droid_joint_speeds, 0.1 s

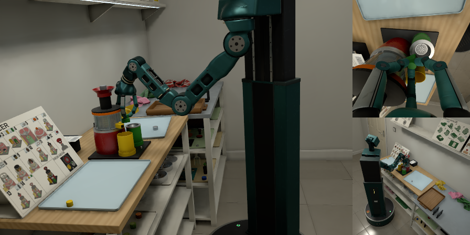R joints 55 40 101 -11 -97 -161, 376 -435 942, 12 -3 -99, -23 97 -6, 14, tips 0 -14 151, 14 8 152, -13 8 152. Torso joints 594. Base. Camera 1124 918 1320, -59 -77 -26, -77 63 -9

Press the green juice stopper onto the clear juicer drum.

[-0.01, 0.00, -0.02, 0.00, 0.02, 0.01, 1.00, 0.000, -0.219, 0.119, 0.278, 0.159, 0.207, -0.271, 0.131, 0.190, -0.001, 0.000, 0.000, 0.00]
